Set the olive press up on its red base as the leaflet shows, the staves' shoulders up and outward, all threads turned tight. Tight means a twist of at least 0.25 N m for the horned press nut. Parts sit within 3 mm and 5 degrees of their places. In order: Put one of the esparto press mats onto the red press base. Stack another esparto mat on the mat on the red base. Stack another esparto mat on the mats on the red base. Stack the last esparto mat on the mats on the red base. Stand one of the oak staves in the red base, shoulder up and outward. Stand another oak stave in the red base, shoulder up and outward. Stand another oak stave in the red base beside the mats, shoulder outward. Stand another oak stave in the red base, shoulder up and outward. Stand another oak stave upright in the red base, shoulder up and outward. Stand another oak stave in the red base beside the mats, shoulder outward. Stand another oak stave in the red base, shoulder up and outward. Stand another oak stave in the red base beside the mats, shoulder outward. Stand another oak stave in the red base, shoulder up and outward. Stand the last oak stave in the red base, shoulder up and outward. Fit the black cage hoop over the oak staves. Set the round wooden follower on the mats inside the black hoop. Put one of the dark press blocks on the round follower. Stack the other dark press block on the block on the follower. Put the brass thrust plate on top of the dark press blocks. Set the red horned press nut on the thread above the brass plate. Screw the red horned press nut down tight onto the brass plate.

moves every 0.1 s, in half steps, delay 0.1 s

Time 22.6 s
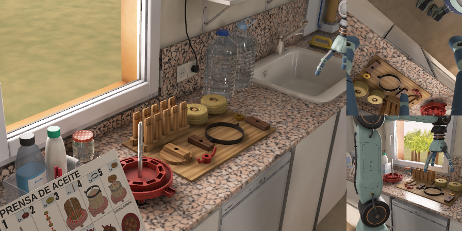C526 R666673700500600500452500412142t500418647i571541647m429541647e701613621

hold
E510500
E535500
E568500
E598500
E614500
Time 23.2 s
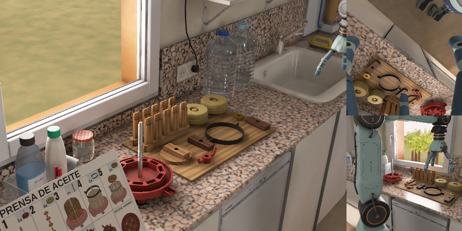C526 R666673700500600500452500412142t500418647i571541647m429541647e701613621

E612501
E591501
E557500
hold
hold
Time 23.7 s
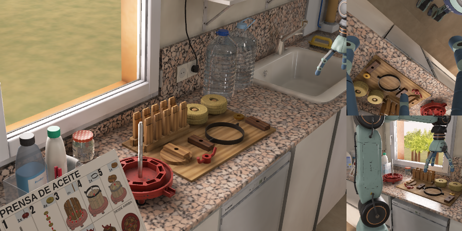C526 R666673700500600500452500412142t500418647i571541647m429541647e701613621

hold
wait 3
R500498500
R500488500e500488500
R498472501e502472499
R496466501e502460499
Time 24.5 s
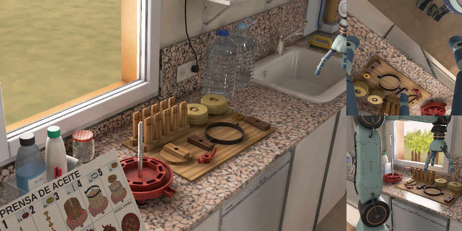C526 R666673700500600500452500412142t500418647i571541647m429541647e701612621

R497474503500500500500e502464501
R500490500e502480499
hold
R505502496
R504498499500500500500
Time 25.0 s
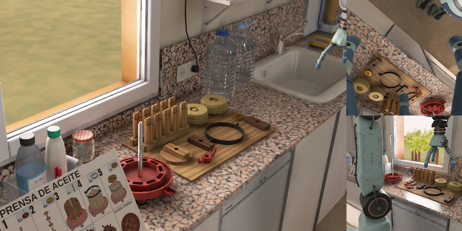C526 R665667700500600500452500412142t500418647i571541647m429541647e702605621

hold
hold
Rt500497498i503502498m497502498
Rt500488493i511506494m489506494
Rt500479486i519511487m481511487
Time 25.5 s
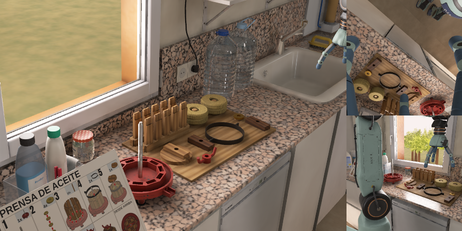C526 R666667700500600500452500412142t500418646i571541646m429541646e702605621

Rt500477483i521512484m479512484
Rt500484487i516509487m484509487
hold
hold
hold
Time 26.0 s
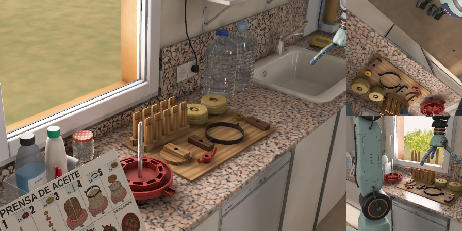C526 R666667700500600500452500412142t500392628i595554630m405554630e702605621

hold
E486504
E458511
E427518
E406523
E405523
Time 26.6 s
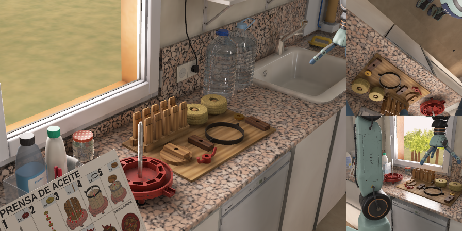C526 R666667700500600500452500412142t500391627i596555629m404555629e702605621

E428517
hold
hold
hold
hold
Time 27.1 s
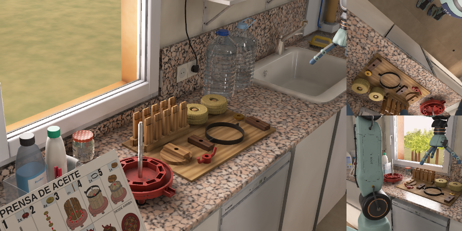C526 R666667700500600500452500412142t500391627i596555629m404555629e702605621

hold
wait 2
R487502507500506500500t500512510i489494508m512494508
R476508515500516500500i488494508
R466522522500526500500t500511509
R461532523500532500500t500513509i492495506m508495506
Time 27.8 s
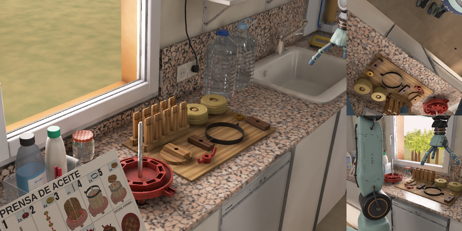C526 R664668701500600500447500415142t500400635i588551635m413551635e701606623

R464532520500534500500t500512508i489494508m510494508
R471526516500536500500t500507503i489493506m510494506
R477522514501536501500t500502501i497498503m503498503
R481520512501536501500t500502500i495497503m506496503
R483518511500538500500t500515505i479488507m522487507
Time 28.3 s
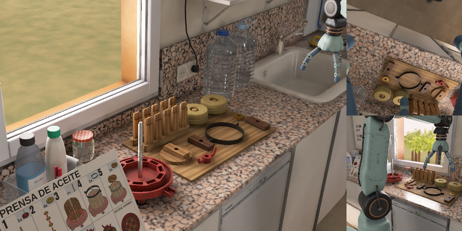C526 R655675706500600500423500436142t500413643i575543643m424544643e697606631

R483516511500538500500t500500501i499499500m501499500
R483514511500536500500t500498500i504502499m496502499
R484512510500536500500t500493498
R486512508500536500500
R487512507501536501500
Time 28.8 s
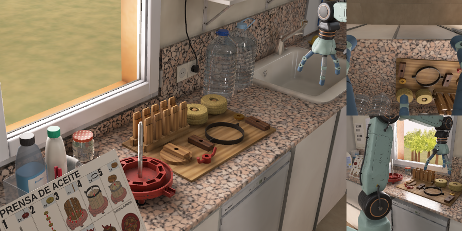C526 R650679709501600500406500467142t500415645i574542645m427542645e694607635

R487512507501538501500
R487512507500538500500
R488512508500536500500
R488512508500536500500
R487510507500536500500
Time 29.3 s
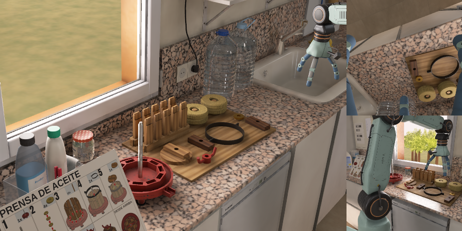C526 R647683711500600500400500501142t500414644i575543645m426543645e692608638

R487510507500538500500
R488510508500538500500
R487510510500538500500
R486510508501536501500
R487512507501536501500
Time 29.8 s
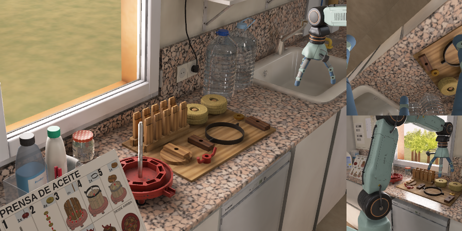C526 R643685713501600500407501536142t500414644i575543645m426543645e689609641

R487512507500536500500
R484512510500536500500
R483514511500536500500
R481516512499538501500
R478520512500538500500
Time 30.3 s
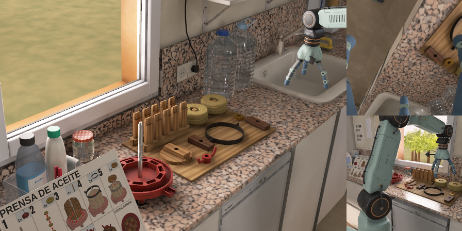C526 R639689716501600500424500565142t500414644i575543645m426543645e687611645

R474524516500536500500
R464532520500534500500
R456540526501532501500
R454542527501524501500
R461536523500514500500
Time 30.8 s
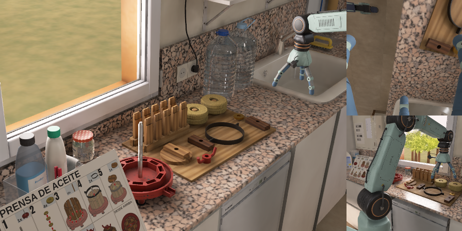C526 R631696721500600500450500587142t500414644i575543645m426543645e680615652

R477522514
R493508504501502501500
hold
hold
hold
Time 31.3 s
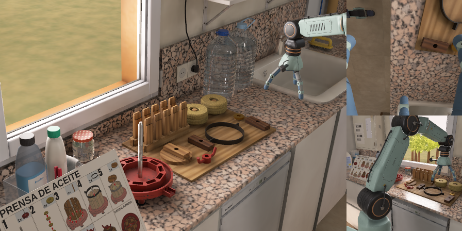C526 R625702724500600500456500590142t500414644i575543645m426543645e676618657

hold
hold
hold
hold
B505502497
B516506491
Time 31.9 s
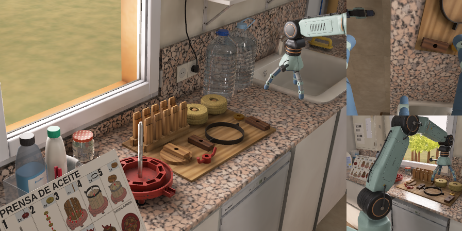C526 R626701724500600500456500590142t500414644i575543645m426543645e676618657

B529511485
B541516479
B551519473
B556521470
B558521469
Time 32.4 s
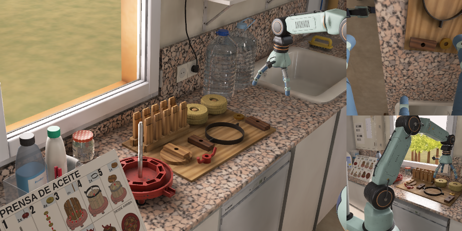C526 R612701733500600500463500593142t500414644i575543645m426543645e661618661

B556521470
B551519473
B543516477
R503498500 B531511483
B519507490
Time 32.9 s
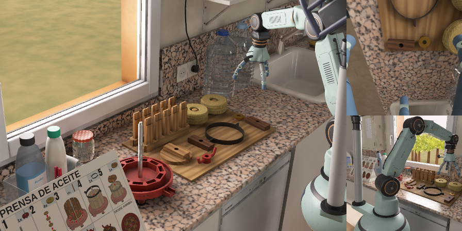C526 R594702747500600500472500596142t500414644i575543645m426543645e635618671

hold
hold
hold
hold
hold
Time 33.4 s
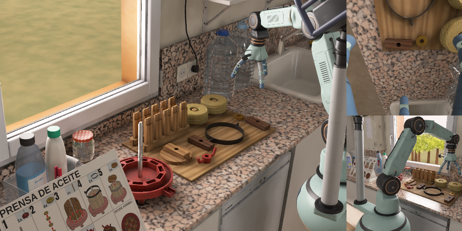C526 R594701748500600500473500596142t500414644i575543645m426543645e631618673

hold
hold
hold
hold
hold
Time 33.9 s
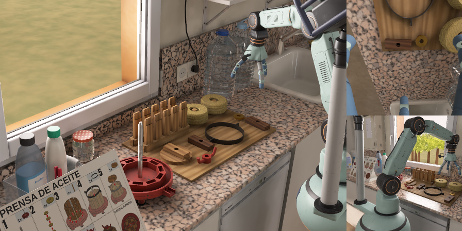C526 R594701748500600500473500596142t500414644i575543645m426543645e631618673

hold
hold
R483516513
R465534529502500501500
R447554543503500502500
R438566552502500504500
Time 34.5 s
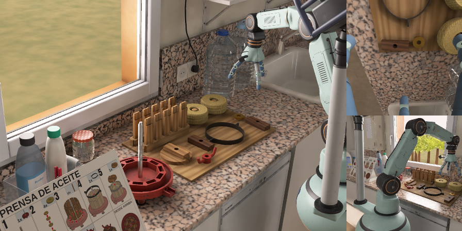C526 R590705751500600500473500596142t500414644i575543645m426543645e629621677

R433572555502500504500
R430570556
R426562558500498500500
R425554559498498499500
R442552550500500497500
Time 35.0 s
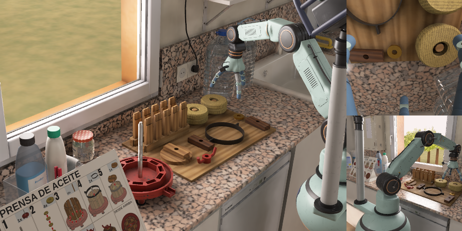C526 R572722766499600501473499596142t500414644i575543645m426543645e616639693

R463548530
R483528513
R495508504
hold
hold
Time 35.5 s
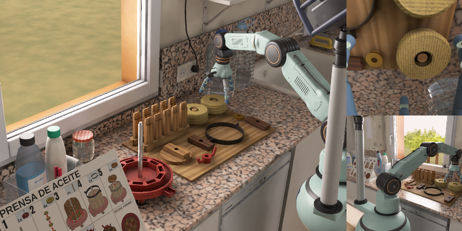C526 R563732773500600500473500596142t500414644i575543645m426543645e609655701

hold
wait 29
R500502500
R497520498
R494538495
R493548493
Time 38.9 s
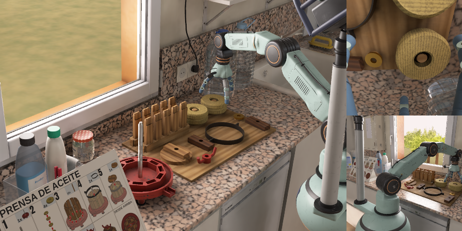C526 R562733773500600501473499596142t500414644i575543645m426543645e609655701

R494548495499498502500
R497542498
R498530499500500500500
R500514500
hold
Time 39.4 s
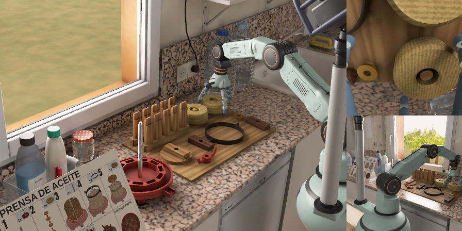C526 R561744772499600500472500596142t500414644i575543645m426543645e608658702

hold
R500500500t500508502i494497502m504498502
Rt500510502
Rt500509502m504498502
Rt500505501i494497501m503498501
Ri495497500m505497500
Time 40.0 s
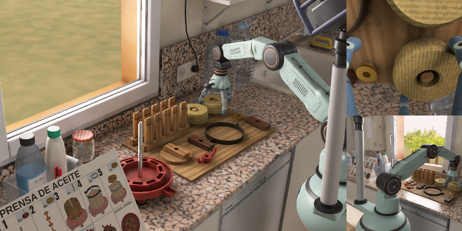C526 R561745772500600500472500596142t500423646i570540646m429541646e608658702

Rt500502500i498498500
Rt500497500i501501500m502499500
R500500500t500501501i495497502m504498502
Rt500505502i489494503m509496504
Rt500509502i485492503m513493504
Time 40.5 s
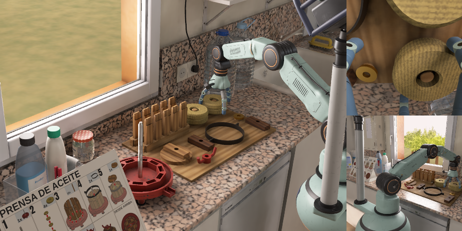C526 R561745772500600500472500596139t500424647i568539646m433538646e608658702

hold
Rt500504501i487495503
hold
hold
hold
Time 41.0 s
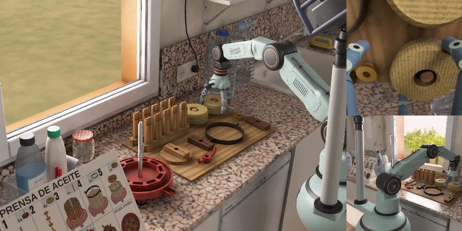C526 R561745772500600500472500596126t500433649i564533648m434534648e608658702

hold
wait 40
R500484500
R500464500
R500452497
R496448492
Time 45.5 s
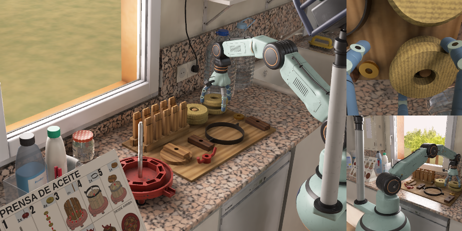C526 R561740772500600500472500596125t500433649i563532648m435534648e608657702

R485444467500496500500
R473440441500492500500
R463442421499490502500
R459452414499488502500
R458458411500486503500
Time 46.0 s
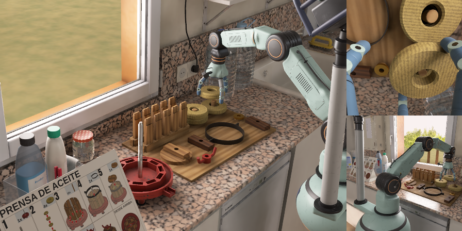C526 R555726758499600500467500594125t500433649i563532648m435534648e608646693

R458460411500482503500
R456460407500478503500
R455462408500476503500
R455464408500474503500
R455466408499470504500
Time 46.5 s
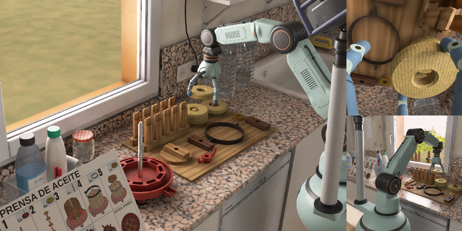C526 R543715733496600500449498586125t500433649i563532648m435533648e607632678

R456466411499468504500
R454466410502466504500
R454468410502464504500
R454470410501464506500
R454470413501464506500
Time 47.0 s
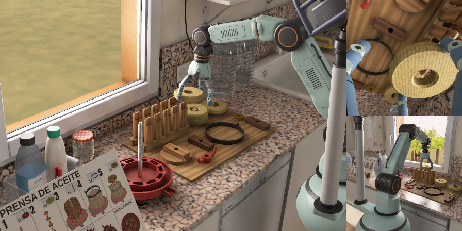C526 R531707709493600500425495566125t500433649i563532648m435533648e607625665

R456470414502464504500
R454470413502464504500
R454470410504464505500
R454470410504466505500
R452470409504466505500
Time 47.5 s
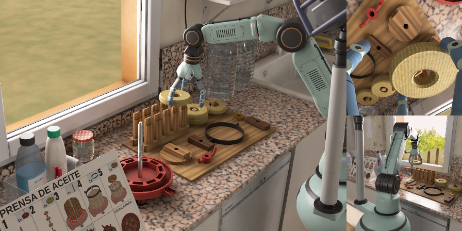C526 R519699685489599500408490537125t500433649i563532648m435533648e606623655

R451470408502468504500
R451470408502472504500
R451470408502474504500
R452472409503476502500
R452474409502480501500
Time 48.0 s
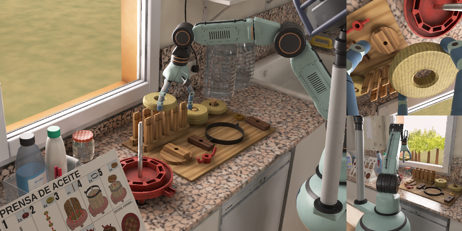C526 R505691660486599500401487510125t500433649i563532648m435533648e600624647

R451476408500484503500
R452478406500486503500
R454484410500488503500
R462496426500490503500
R473508448
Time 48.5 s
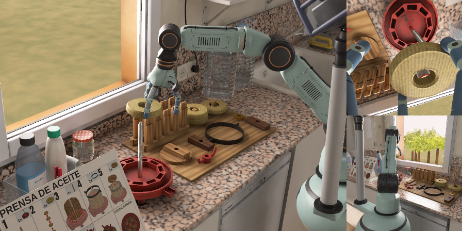C526 R494686637486599499401486497125t500433649i563532648m435533648e589633637

R486506475500498500500
R496502492
hold
hold
hold
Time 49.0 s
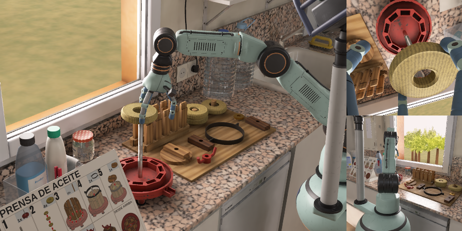C526 R490687630486599499401486494125t500433649i563532648m435533648e585637634

hold
hold
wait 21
R507514497
R511532495
R508548496
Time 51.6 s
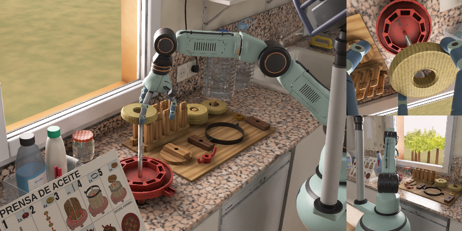C526 R490688630486599499401486495125t500433649i563532648m435533648e586636634

R503562500
R500574500
R500580500
R500584500500500503500
R500584500
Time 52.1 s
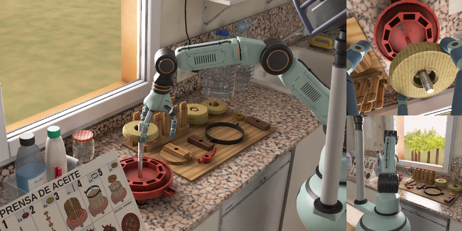C526 R491706629486599499401486495125t500433649i563532648m435533648e587635634

R500584500
R500584500
R500580500
R500576500
R500558500
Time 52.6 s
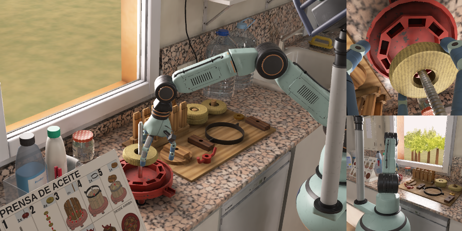C526 R491729629485599499401485495125t500433649i563532648m435533648e583639634

R500538500
R500530500
R500528500
R500516500
hold
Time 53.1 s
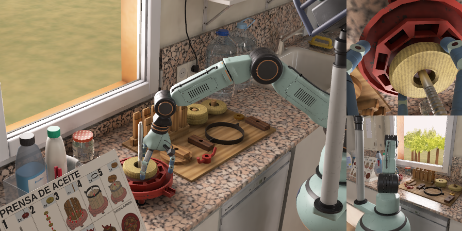C526 R491741629485599499401485495125t500433649i563532648m435533648e580643634

hold
hold
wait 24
R503496500
hold
R503500500
